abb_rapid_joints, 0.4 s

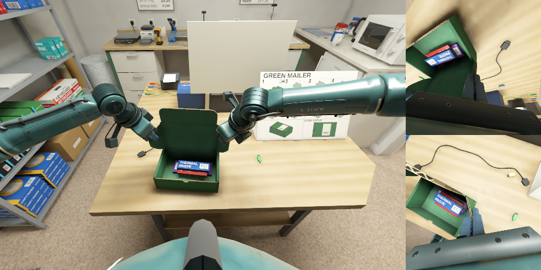R joints 99 32 -112 103 -105 53 40, 518 -73 159, 36 21 -91, 60 -80 5, 2. L joints 70 47 -73 101 70 -70 9, 535 168 159, 34 -25 -91, 68 73 5, 2. Torso joints 478. Base. Head 0 43. Camera 112 0 561, 73 0 -68, 0 -100 0
T_ROB_R: MoveAbsJ [99.4,31.7,-112.0,102.7,-104.5,53.3,40.4], vmax, fine, tool0;
T_ROB_R: g_MoveTo 2.2;
T_ROB_L: MoveAbsJ [69.8,47.1,-73.5,101.2,70.2,-70.0,9.4], vmax, fine, tool0;
T_ROB_L: g_MoveTo 2.2;
Set_torso [478.2];
Set_base [0.0,0.0,0.0];
Set_head [0.0,42.9];

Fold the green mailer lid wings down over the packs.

T_ROB_R: MoveAbsJ [98.3,25.3,-111.5,105.7,-116.8,64.6,79.4], vmax, fine, tool0;
T_ROB_R: g_MoveTo 0.0;
T_ROB_L: MoveAbsJ [67.3,44.2,-73.7,108.9,53.5,-76.6,46.7], vmax, fine, tool0;
T_ROB_L: g_MoveTo 0.0;
Set_torso [479.3];
